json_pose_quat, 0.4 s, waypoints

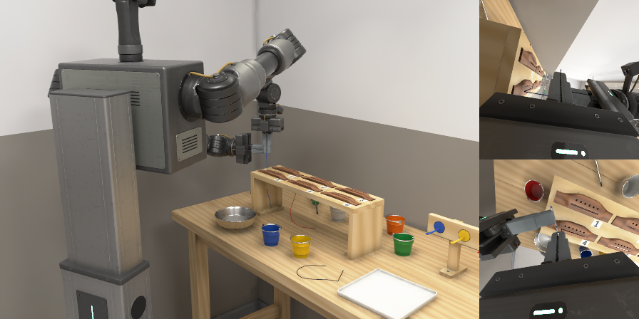R 617 -128 253, 0 0 -100, 13 -99 0, 1. L 654 -112 242, 14 -99 0, 0 0 100, 0. Base. Camera -1047 -924 726, 85 46 -27, 48 -88 -2
{"right": {"position": [0.617, -0.128, 0.253], "rotation": [0.001, -0.998, -0.067, 0.000], "gripper": 0.001}, "left": {"position": [0.654, -0.112, 0.242], "rotation": [0.706, 0.705, 0.051, 0.049], "gripper": 0.000}, "base": [0.000, 0.000, 0.000]}

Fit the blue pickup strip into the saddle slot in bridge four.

{"right": {"gripper": 0.003}, "left": {"gripper": 0.015}}
